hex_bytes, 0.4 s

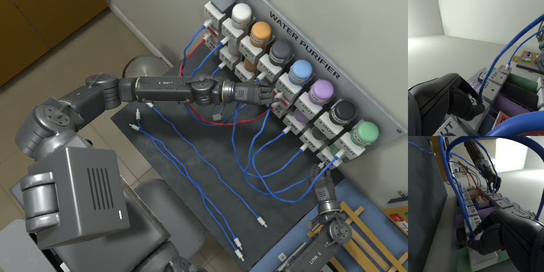R 354 1137 194, 27 60 75, -55 -55 64, 1, tips 14 30 104, 13 51 105, 5 37 53, -9 36 47, -19 35 43. L 198 976 367, 91 39 12, -40 83 39, 2, tips 14 -29 104, 14 -50 105, 6 -38 53, -9 -36 48, -19 -35 43. Base. Camera 1286, 0 97 26, 100 0 0

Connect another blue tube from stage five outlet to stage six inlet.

7B47F98597C77FE7CEFEF8008008008008008008008008008008008007FD8017F17BC80E85683D7F8824FFF800800800800800800800800800800800800800800800800800800
